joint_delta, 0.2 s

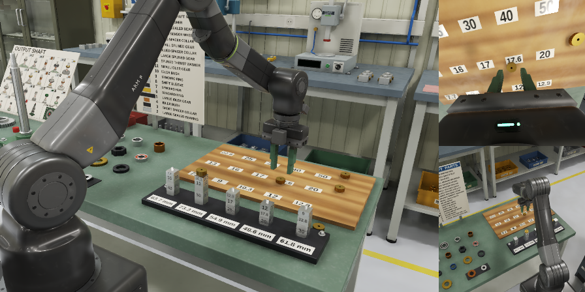R joints 14 52 67 0 61 -9, 623 -211 50, 0 0 -100, -10 -100 0, 37. Torso joints 381. Base. Camera -263 -513 468, 81 45 -37, 50 -87 2

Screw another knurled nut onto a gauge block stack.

R500501499502500497500 B500500500
